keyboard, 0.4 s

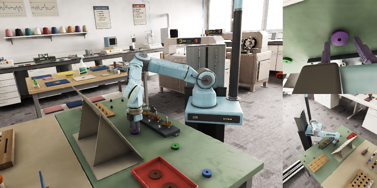R -56 450 883, 0 100 0, -52 0 85, 54. Base. Camera 481, -2 29 96, 100 8 0

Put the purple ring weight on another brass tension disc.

> a3 f14 w2
